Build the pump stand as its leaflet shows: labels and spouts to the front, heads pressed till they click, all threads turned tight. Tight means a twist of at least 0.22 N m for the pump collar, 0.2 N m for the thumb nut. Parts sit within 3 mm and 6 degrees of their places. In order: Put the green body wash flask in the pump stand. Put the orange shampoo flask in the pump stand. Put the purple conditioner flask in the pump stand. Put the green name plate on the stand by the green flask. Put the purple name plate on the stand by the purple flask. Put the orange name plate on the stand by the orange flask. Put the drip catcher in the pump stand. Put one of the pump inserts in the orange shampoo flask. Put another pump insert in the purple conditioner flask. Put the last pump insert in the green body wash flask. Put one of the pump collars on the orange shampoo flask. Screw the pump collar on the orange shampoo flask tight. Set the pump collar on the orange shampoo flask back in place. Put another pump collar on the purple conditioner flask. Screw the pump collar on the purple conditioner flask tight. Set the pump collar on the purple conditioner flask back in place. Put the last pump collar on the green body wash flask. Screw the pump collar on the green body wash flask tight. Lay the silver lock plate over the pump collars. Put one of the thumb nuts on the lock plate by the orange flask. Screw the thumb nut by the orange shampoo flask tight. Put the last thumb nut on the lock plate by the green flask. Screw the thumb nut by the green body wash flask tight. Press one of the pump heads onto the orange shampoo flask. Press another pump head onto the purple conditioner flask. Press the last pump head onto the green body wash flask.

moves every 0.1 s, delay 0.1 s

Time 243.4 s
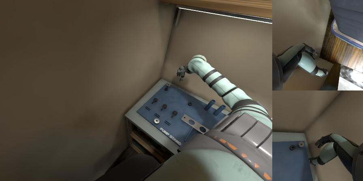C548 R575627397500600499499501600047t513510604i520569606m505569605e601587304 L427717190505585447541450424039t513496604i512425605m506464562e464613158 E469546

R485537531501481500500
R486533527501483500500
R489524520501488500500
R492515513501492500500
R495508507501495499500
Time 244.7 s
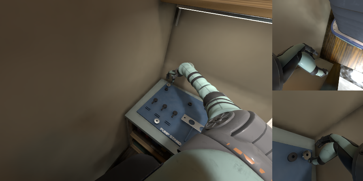C548 R569645410500600500470500595047t513510604i520569606m505569605e585591317 L427717190505585447541450424039t513496604i512425605m506464562e465613158 E469546

R499498499
hold
R499498499
R499502499
R499510499500499501500
R499517498
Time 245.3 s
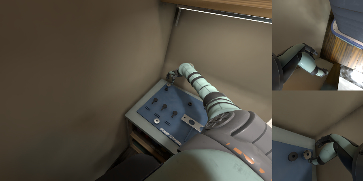C548 R569647410500600500470500595047t513510604i520569606m505569605e584592317 L427717190505585447541450424039t513496604i512425605m506464562e465613158 E469546

R499520498
R499519499
R499515500
R499510499
R499505499
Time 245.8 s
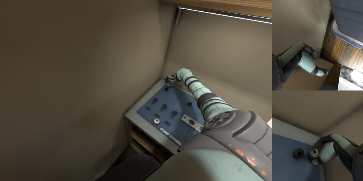C548 R569657410499600500469500595047t513510604i520569606m505569605e579594318 L427717190505585447541450424039t513496604i512425605m506464562e465613158 E469546

R499501500
hold
hold
R500498499
hold
Rt500506500i500495500m500495500
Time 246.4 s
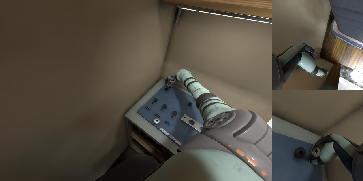C548 R569658410499600500469500595047t513510604i520569606m505569605e579595318 L427717190505585447541450424039t513496604i512425605m506464562e465613158 E469546

hold
Rt500506500i500495500m500495500
Rt500504500i500494500m500495500
Rt500504500i500494500m500495500
Rt500504500i500494500m500495500
